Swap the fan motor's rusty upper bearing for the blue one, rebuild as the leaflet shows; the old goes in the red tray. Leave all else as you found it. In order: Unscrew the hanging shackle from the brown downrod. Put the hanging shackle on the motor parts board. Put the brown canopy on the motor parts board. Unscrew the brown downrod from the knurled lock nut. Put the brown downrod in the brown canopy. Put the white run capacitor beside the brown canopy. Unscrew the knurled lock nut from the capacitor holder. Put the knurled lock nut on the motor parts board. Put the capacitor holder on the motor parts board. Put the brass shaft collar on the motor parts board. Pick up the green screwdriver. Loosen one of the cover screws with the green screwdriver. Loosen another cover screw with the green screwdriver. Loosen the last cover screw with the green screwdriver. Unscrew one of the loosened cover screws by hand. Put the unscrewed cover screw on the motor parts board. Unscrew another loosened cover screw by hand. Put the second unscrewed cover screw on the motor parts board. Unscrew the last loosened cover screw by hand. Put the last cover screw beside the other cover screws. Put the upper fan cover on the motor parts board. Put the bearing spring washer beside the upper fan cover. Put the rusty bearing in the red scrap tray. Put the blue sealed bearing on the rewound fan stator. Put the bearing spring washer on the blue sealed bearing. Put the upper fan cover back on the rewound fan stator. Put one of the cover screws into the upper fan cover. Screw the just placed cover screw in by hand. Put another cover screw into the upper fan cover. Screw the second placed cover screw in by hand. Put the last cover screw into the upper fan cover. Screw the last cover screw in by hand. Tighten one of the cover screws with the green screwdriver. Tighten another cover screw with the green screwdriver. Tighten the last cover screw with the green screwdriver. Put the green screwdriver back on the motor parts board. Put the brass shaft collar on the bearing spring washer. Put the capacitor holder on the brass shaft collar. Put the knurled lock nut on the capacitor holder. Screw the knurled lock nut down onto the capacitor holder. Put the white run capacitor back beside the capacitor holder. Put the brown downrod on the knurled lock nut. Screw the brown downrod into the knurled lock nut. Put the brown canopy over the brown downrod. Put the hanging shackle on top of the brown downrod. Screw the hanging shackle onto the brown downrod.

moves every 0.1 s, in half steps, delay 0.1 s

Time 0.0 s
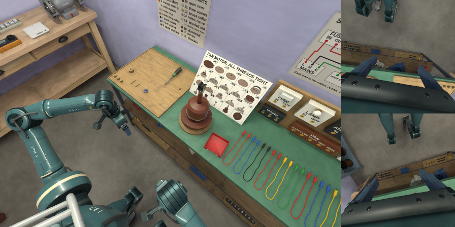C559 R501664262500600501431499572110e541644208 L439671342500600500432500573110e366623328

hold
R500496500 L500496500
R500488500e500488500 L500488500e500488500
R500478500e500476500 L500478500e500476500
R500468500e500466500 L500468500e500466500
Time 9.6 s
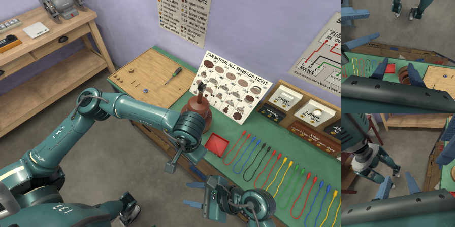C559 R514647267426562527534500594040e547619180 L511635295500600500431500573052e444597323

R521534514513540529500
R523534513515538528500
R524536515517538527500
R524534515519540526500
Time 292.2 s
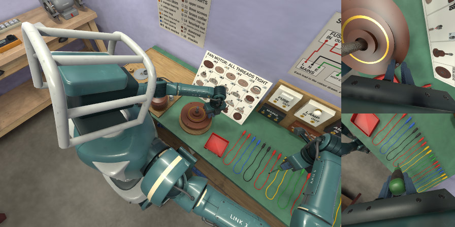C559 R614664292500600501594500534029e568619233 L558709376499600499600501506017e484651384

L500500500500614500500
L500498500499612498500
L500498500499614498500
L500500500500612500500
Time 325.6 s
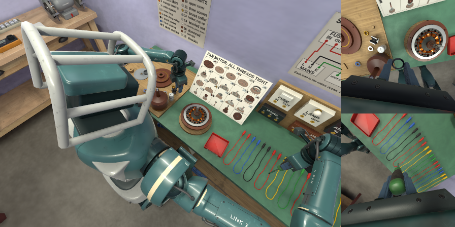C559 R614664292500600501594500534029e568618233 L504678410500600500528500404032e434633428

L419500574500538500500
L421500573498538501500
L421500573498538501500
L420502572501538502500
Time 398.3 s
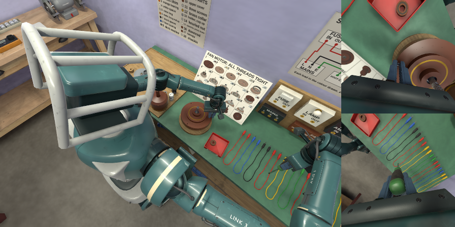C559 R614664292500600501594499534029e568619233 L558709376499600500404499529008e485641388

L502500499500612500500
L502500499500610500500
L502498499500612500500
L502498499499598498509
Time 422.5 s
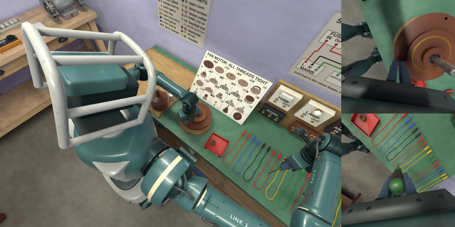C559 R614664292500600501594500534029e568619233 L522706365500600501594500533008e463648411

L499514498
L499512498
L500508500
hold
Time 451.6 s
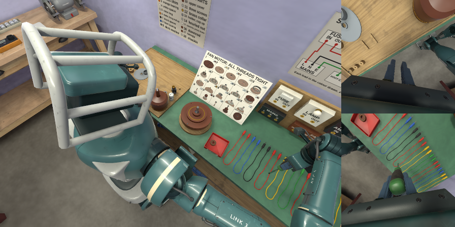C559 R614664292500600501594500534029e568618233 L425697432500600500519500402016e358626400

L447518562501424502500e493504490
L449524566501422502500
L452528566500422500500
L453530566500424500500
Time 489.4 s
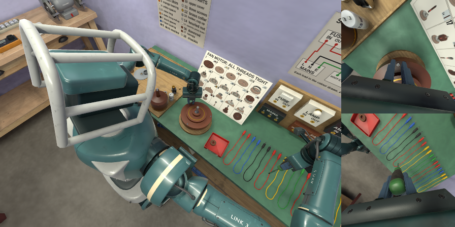C559 R614664292500600501594499534029e568618233 L530709401500600500599500517017e461629417

L499500498500402500490
L499500498500480500500
L500500500500564500500
L500500500500604500500
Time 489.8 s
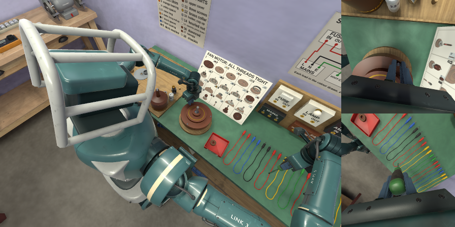C559 R614664292500600501594500534029e568618233 L530709401500600500585500552008e461629417

L500500500500614500497
L500500500500612500500
L500500500500612500500
L500500500500612500500
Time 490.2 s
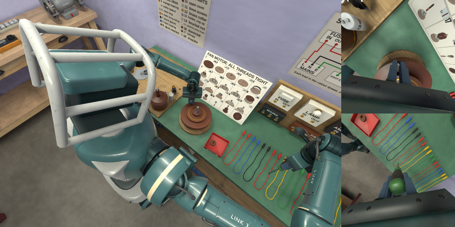C559 R614664292500600501594500534029e568618233 L530709401500600500596500472007e461630417

L500500500500614500500
L500500500500614500500
L500500500500612500500e502494499
L500500500502612499500
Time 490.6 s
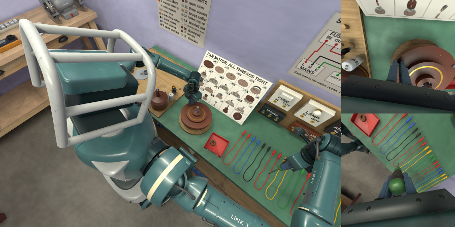C559 R614664292500600501594500534029e568618233 L530709401500600499534500406007e461630417

L500500500502612499500
L500500500500612500500
L500500500500612500500
L500500500500614500500
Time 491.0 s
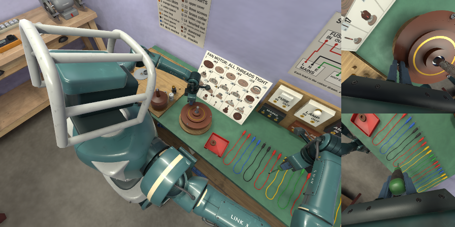C559 R614664292500600501594499534029e568618233 L530709401500600500453500412007e461630417

L500500500500612500500
L500500500500612500500
L500500500500612500500
L500500500500612500500
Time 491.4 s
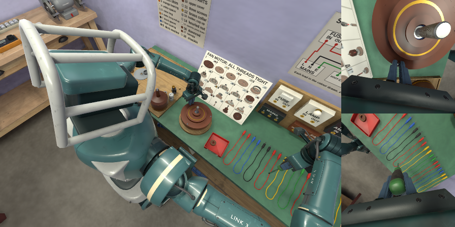C559 R614664292500600501594499534029e568618233 L530709401500600500406500466007e461630417

L500500500500612500500
L500500500500612500500
L500500500500612500500
L500500500500612500500e500492500
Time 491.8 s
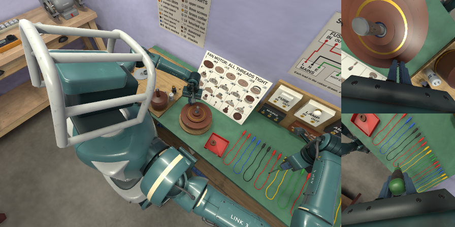C559 R614664292500600501594499534029e568618233 L530709401500600500417500555007e461630417

L498500501500612500500
L500500500500614500500
L500500500500604500500
L500500500500566500500
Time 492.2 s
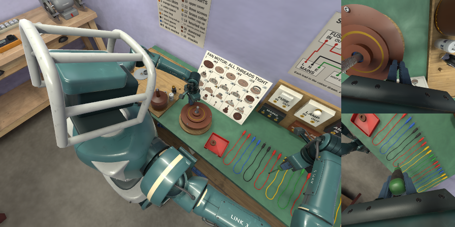C559 R614664292500600501594499534029e568618233 L530709401500600500475500597007e461630417

hold
hold
hold
L500500500500500500509
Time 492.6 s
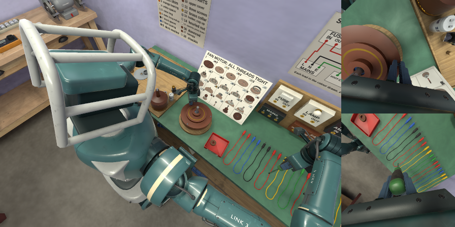C559 R614664292500600501594500534029e568618233 L530709401500600500494500600007e461630417

hold
hold
hold
L500494500
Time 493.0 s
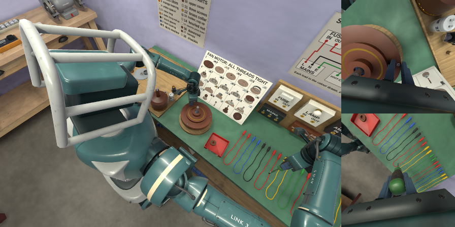C559 R614664292500600501594500534029e568618233 L530709401500600500494500600016e461630417

L500484500
L500478500
L500476500
R495500507500494500500 L490478503500492500500
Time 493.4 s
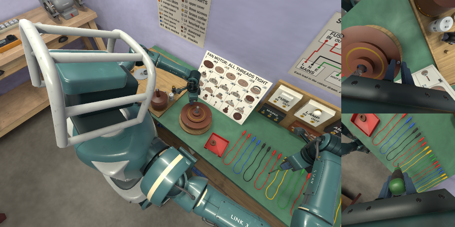C559 R614664292500600501594500534029e568618233 L530705401500600500494500600016e460628417

R484500522500482500500 L478482509500480500500
R470500545500462500500 L458478520500464500500
R455500569500440500500 L436468529500444500500
R445500584500428500500 L421462535500430500500
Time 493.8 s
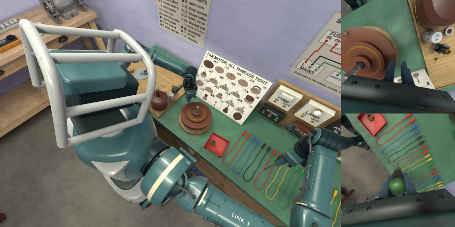C559 R608664301500600501581499558029e570617236 L521699405500600501468499595016e451624422

R442500587500424500500 L417460535500424500500
R442502587501424502500 L415458536498424501500e412470526
R440502588501424502500 L415458536498424501500e405468521
R440500588500424500500e520476564 L416460538500424500500e407472513
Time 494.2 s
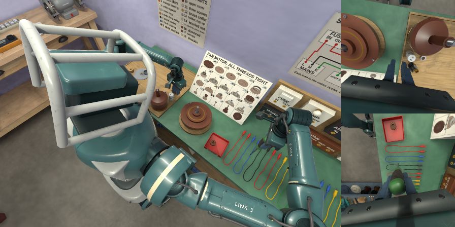C559 R593665322500600500530500595029e575613247 L501689413501600501418500557016e432617428

R440502588500422500500e519476569 L415460536500424500500
R443502585501424502500e516482573 L417460535498424501500
R442502587501424502500e513484579 L415458536498424501500
R442502587502424499500 L418458537499426503500
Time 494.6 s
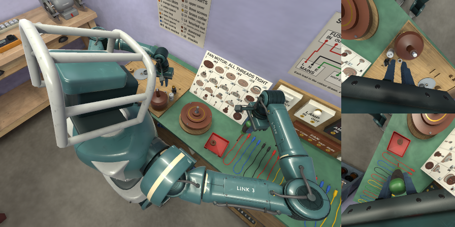C559 R582665339500600500480500598029e578609264 L485682420501600500401501512016e411613429

R440500588502422499500 L418458537499424503500
R442500587501424502500 L430466530500436500500
R444502586501426502500 L449476520500454500500
R442502587500424500500 L471486513501472502500
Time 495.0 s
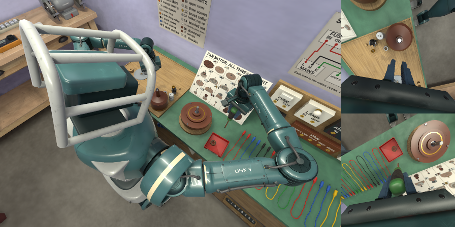C559 R569665358500600500430500571029e578608283 L470674426501600500406501465016e394613425

R444502586502424499500e483496591 L488494507
R449502575503434501500e480496578
R465502553500454500500
R480500531500472500500
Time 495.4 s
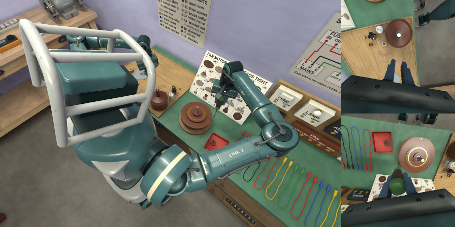C559 R559666373500600500405500532029e575607300 L468673427500600501408500461016e393613425

hold
hold
hold
R500500500
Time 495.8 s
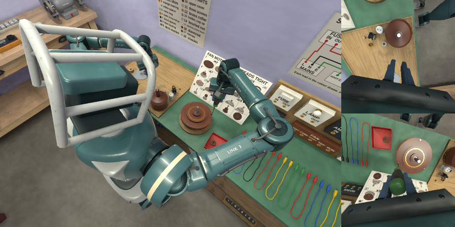C559 R558666375500600500404500527029e574608301 L468673427500600501408500461016e393613425

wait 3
R500504500
R499512503
R499520503
R499522503
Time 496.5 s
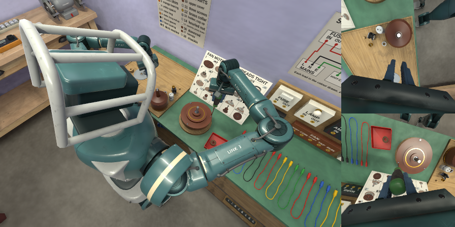C559 R558668375500600500404500527029e574609302 L468673427500600501408500461016e393613425

R499520503
R501516502
R500510500
R500506500500506500500
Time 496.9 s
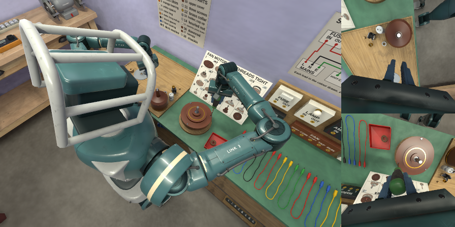C559 R558671376500600501404500527029e574610302 L468673427500600501408500461016e393613425

R500506500500544500500
R500506500500584500500
R498506501500604500500e498492501
R498506501500608500500
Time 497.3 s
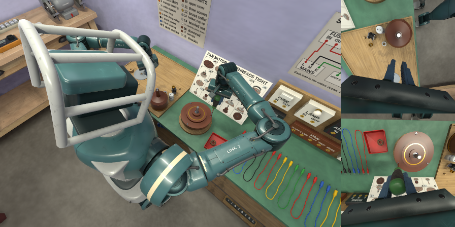C559 R558671376500600501429500571029e574609303 L468673427500600501408500461016e393613425

R498506501500608500500
R498506501500610500500
R498506501500608500500e496490502
R498506501500608500500
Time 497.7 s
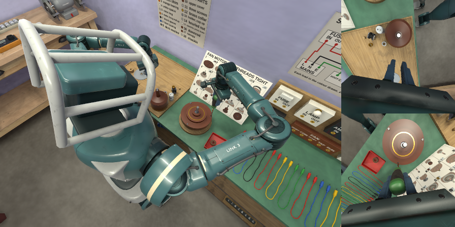C559 R557671376500600501502499600029e573607303 L468674427500600501408500461016e393613425

R501506502501606502500
R501504502501608502500
R501504502500608500500e496488502
R499504503500608500500
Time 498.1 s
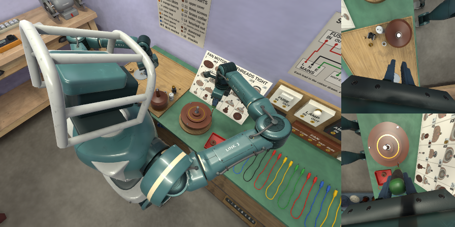C559 R558672376500600501572499569029e573606303 L468673427500600501408500461016e393613425

R501504502500610500500
R500504500501600502500e496488502
R500504500501564502500
R498504501500524500500
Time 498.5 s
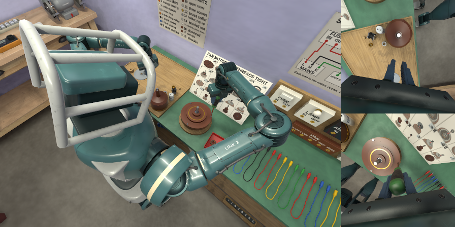C559 R558672376500600501599500512029e572603304 L468673427500600501408500461016e393613425

hold
hold
R500504500501544502500
R500504500501588502500
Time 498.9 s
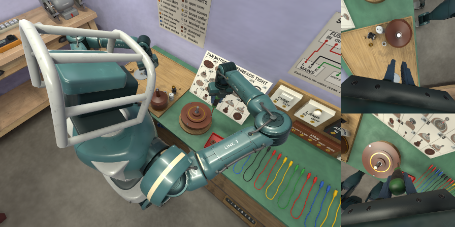C559 R558672376500600500600500503029e572603304 L468673427500600501408500461016e393613425

R500504500500606500500
R500504500500600500500e495486503
R500504500501564502500
R500504500501524502500
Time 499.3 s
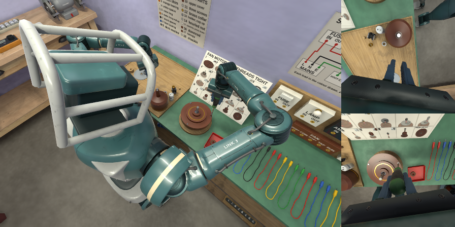C559 R558672376500600500578500437029e571600304 L468673427500600501408500461016e393613425

hold
hold
R500504500501534502500
R500504500501568502500
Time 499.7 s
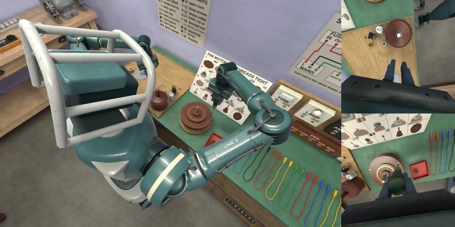C559 R558672376500600501573500432029e571600304 L468673427500600501408500461016e393613425

R500504500500582500500
R500504500500578500500
R500504500501550502500
hold
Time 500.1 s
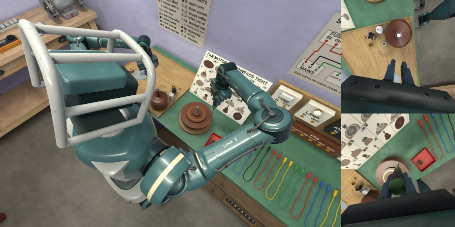C559 R558672376500600501528500404029e570598304 L468673427500600501408500461016e393613425

R500504500501506502500
hold
hold
R500504500500498500500
R501502502500492500500
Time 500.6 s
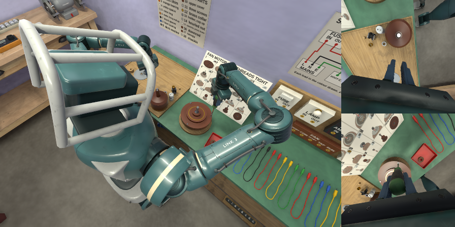C559 R558672376500600501525501403029e570598304 L468673427500600501408500461016e393613425

R501494502
R500486500e496488497
R500474500500498500500
R497472499500494500500
